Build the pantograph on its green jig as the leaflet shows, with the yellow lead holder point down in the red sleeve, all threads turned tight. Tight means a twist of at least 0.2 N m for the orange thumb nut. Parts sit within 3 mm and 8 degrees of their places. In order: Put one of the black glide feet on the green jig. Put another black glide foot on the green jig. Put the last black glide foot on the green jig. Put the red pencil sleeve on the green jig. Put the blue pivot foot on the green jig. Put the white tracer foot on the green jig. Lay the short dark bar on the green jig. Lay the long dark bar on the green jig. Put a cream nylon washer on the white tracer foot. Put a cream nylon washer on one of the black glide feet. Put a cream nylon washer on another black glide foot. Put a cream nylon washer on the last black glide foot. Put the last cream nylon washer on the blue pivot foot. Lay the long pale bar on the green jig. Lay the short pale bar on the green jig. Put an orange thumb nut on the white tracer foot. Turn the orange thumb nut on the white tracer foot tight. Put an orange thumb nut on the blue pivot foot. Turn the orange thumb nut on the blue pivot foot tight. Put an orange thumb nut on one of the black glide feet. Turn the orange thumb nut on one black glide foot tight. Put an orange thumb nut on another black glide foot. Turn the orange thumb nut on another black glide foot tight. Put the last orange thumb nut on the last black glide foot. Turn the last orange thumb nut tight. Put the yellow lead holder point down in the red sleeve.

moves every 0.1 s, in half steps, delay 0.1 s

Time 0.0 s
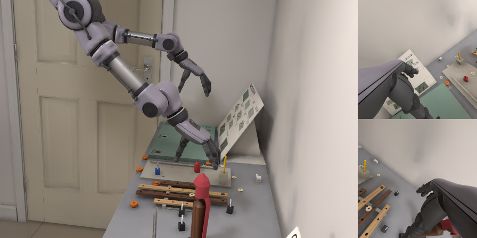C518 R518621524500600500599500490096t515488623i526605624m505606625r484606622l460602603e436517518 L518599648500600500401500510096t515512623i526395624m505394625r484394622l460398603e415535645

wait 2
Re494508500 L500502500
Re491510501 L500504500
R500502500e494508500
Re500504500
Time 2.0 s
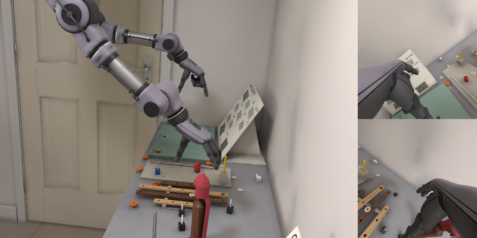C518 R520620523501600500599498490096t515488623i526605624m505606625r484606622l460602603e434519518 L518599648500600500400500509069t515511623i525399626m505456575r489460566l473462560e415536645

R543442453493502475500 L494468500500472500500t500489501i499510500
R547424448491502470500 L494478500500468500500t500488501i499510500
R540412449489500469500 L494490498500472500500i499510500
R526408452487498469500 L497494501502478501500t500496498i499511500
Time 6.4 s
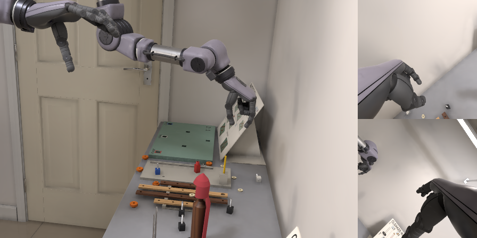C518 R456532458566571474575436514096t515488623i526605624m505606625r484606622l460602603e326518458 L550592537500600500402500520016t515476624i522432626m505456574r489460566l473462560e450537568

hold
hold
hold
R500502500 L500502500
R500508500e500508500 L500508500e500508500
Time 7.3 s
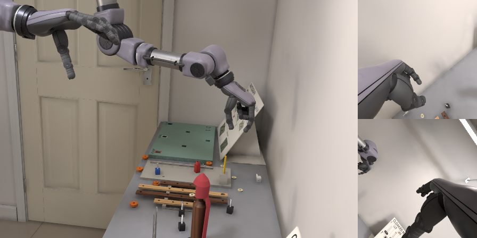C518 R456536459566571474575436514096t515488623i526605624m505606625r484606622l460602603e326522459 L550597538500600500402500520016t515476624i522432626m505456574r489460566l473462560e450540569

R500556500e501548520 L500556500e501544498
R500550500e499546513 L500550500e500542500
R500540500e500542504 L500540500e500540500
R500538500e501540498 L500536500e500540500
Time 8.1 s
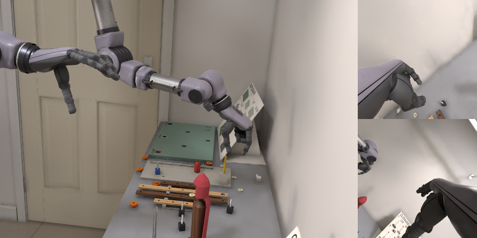C518 R456556458566571474575436514096t515488623i526605624m505606625r484606622l460602603e326540461 L551616538500600500402500520016t515476624i522432626m505456574r489460566l473462560e450558569

R500542500e500542500 L500542500e500542500
R500540500e501542498 L500540500e500544500
R500542500e500542500 L500540500e500542500
R500542500e501542503 L500542500e500542500
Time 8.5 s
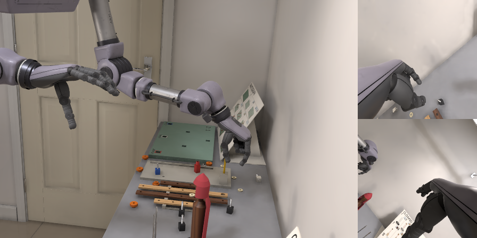C518 R456564459566571474575436514096t515488623i526605624m505606625r484606622l460602603e326549461 L551625538500600500402500520016t515476624i522432626m505456574r489460566l473462560e450567569

R500542500e501542503 L500542500e500542500
R500540500e501542498 L500540500e500542500
R500540500e501542498 L500540500e500542500
R500542500e500544500 L500544500e500542500
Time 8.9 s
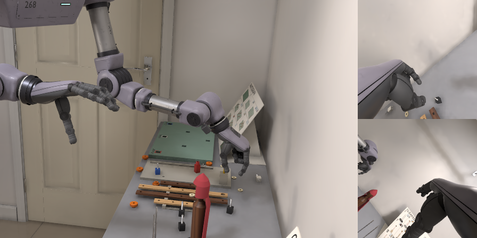C518 R456573459566571474575436514096t515488623i526605624m505606625r484606622l460602603e326558461 L551634538500600500402500520016t515476624i522432626m505456574r489460566l473462560e450576569

R500542500e500542500 L500542500e500542500
R500540500e501542498 L500540500e500542500
R500536500e501540492 L500536500e500542500
R500526500e500536483 L500528500e499540502
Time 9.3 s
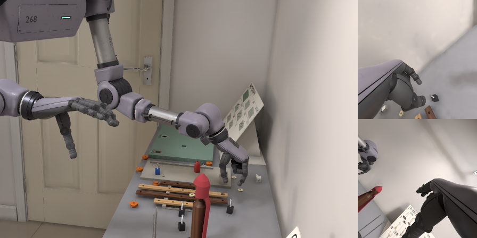C518 R456582459566571474575436514096t515488623i526605624m505606625r484606622l460602603e326566461 L551643538500600500402500520016t515476624i522432626m505456574r489460566l473462560e450584569

R500514500e501522487 L500514500e500526500
R500506500
hold
hold
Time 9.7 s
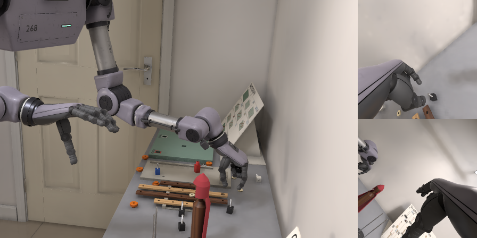C518 R456585459566571474575436514096t515488623i526605624m505606625r484606622l460602603e326571458 L551645538500600500402500520016t515476624i522432626m505456574r489460566l473462560e450590569

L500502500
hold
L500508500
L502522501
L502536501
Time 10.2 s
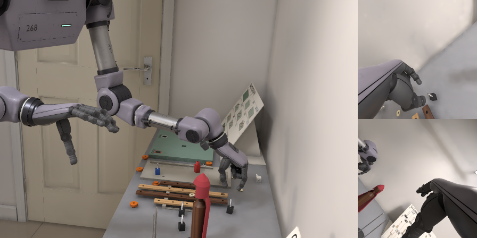C518 R456585459566571474575436514096t515488623i526605624m505606625r484606622l460602603e326571459 L551646538500600500402500520016t515476624i522432626m505456574r489460566l473462560e450590569

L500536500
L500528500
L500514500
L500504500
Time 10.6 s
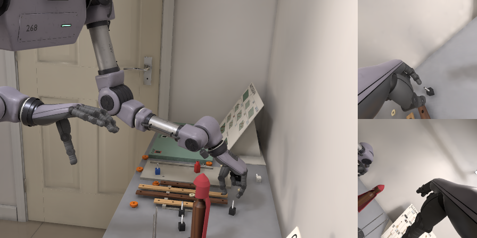C518 R456585459566571474575436514096t515488623i526605624m505606625r484606622l460602603e326571459 L551653538500600500402500520016t515476624i522432626m505456574r489460566l473462560e451590569

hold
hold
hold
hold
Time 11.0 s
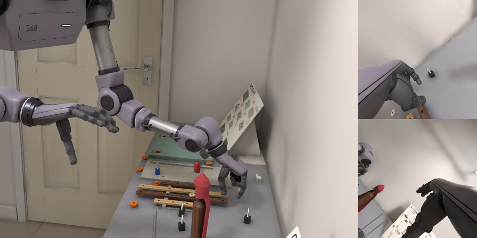C518 R456585459566571474575436514096t515488623i526605624m505606625r484606622l460602603e326571459 L551653538500600500402500520016t515476624i522432626m505456574r489460566l473462560e451590568

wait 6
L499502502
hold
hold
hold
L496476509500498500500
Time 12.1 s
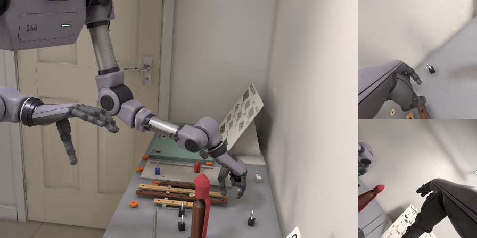C518 R456585459566571474575436514096t515488623i526605624m505606625r484606622l460602603e326571459 L551653538500600500402500520016t515476624i522432626m505456574r489460566l473462560e451590569

L490452524500496500500
L476438553500490500500
L462440582501484503500
L453452604501480503500
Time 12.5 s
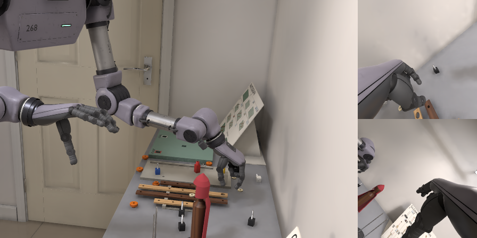C518 R456585458566571474575436514096t515488623i526605624m505606625r484606622l460602603e326571458 L548645544501600500401501516016t515476624i522432626m505456574r489460566l473462560e447591574

L450464611500480500500
L447474614500478500500
L450484607499480502500
L458490593499482502500
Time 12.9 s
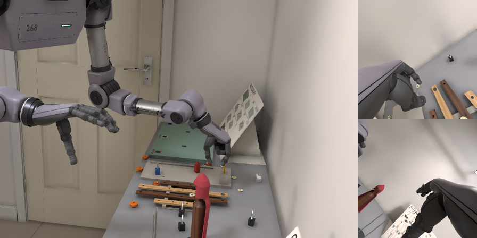C518 R456585459566571474575436514096t515488623i526605624m505606625r484606622l460602603e326571458 L538636566500600500400500501016t515476624i522432626m505456574r489460566l473462560e437590595

L466496579502484501500
L473504560502488501500
L482510540500492500500
L491508522
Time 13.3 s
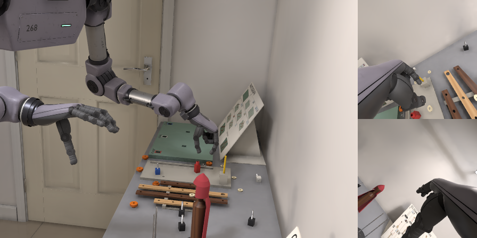C518 R456585459566571474575436514096t515488623i526605624m505606625r484606622l460602603e326571458 L530635583500600500401500490016t515476624i522432626m505456574r489460566l473462560e431584614

hold
hold
hold
B502500496
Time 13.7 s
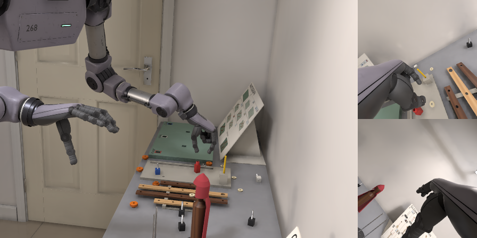C518 R456585459566571474575436514096t515488623i526605624m505606625r484606622l460602603e326571459 L529636586500600500401500488016t515476624i522432626m505456574r489460566l473462560e430583617

B510500485
L501500498 B521499468
B532497453
B540495440
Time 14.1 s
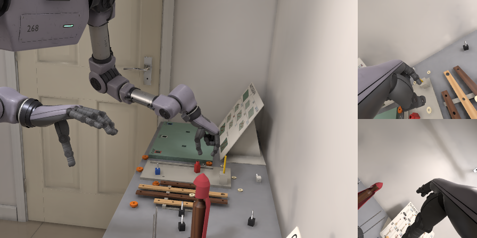C518 R456585455564571471576436511096t515488623i526605624m505606625r484606622l460602603e326571460 L534637578500600500400500493016t515476624i522432626m505456574r489460566l473462560e436583613

B545495433
B547495430
B547495430
B542495437
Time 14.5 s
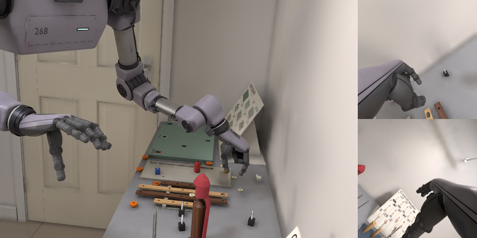C518 R455585434558571460576436497096t515488623i526605624m505606625r484606622l460602603e328571463 L555637541500600500401500511016t515476624i522432626m505456574r489460566l473462560e465583593

B535496448
B524497464
B513498479
hold
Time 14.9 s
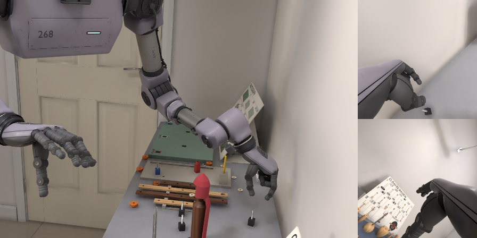C518 R451585416551571451575436485096t515488623i526605624m505606625r484606622l460602603e331571465 L567636506500600500404500527016t515476624i522432626m505456574r489460566l473462560e486583573

hold
hold
hold
hold
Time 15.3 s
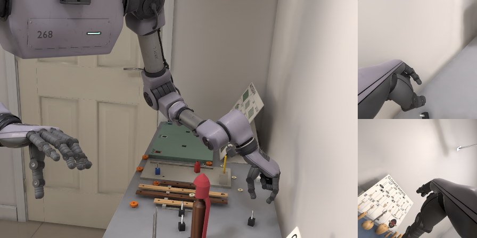C518 R450585416550571450575436484096t515488623i526605624m505606625r484606622l460602603e330571466 L566637504500600500404500528016t515476624i522432626m505456574r489460566l473462560e488583571

hold
hold
L499498523500496500500
L497498550500492500500
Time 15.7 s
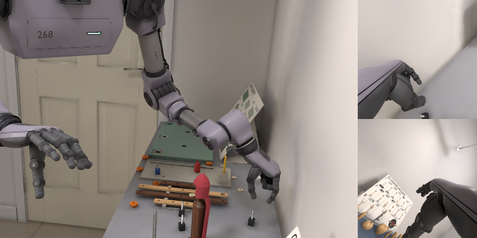C518 R450585415550571450575436484096t515488623i526605624m505606625r484606622l460602603e330571466 L567636504500600500404500528016t515476624i522432626m505456574r489460566l473462560e488583571

L497516572500488500500
L498540575500488500500
L496558557500490500500
L498564536500494500500
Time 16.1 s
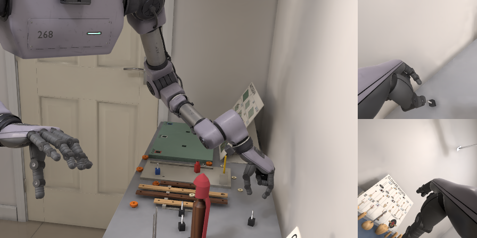C518 R450585415550571450575436484096t515488623i526605624m505606625r484606622l460602603e330571466 L566642519500600500402500520016t515476624i522432626m505456574r489460566l473462560e489576583

L498558516
L500546506
L500526500
hold
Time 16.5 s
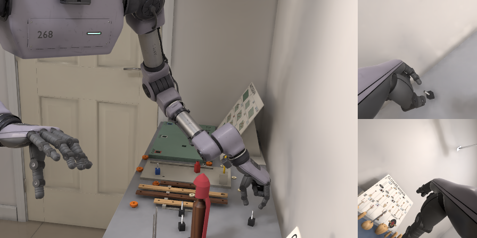C518 R450585415550571450575436484096t515488623i526605624m505606625r484606622l460602603e331571466 L565653522499600500402499518016t515476624i522432626m505456574r489460566l473462560e485578581

L500500500
hold
hold
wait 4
L500518500
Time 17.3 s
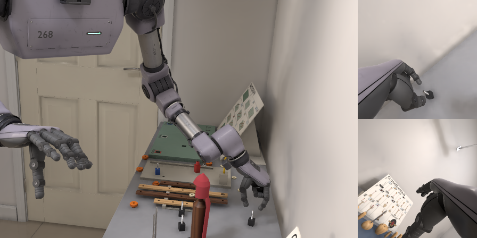C518 R450585415550571450575436484096t515488623i526605624m505606625r484606622l460602603e330571466 L566653522500600500402500518016t515476624i522432626m505456574r489460566l473462560e485579580

L501536498
L501544498497500501500
L501542498
L500536500
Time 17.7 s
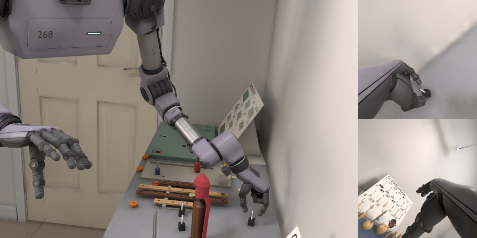C518 R450585415550571450575436484096t515488623i526605624m505606625r484606622l460602603e331571466 L566659521499600499402499518016t515476624i522432626m505456574r489460566l473462560e484581576

L500528500
L500514500
hold
L500500500
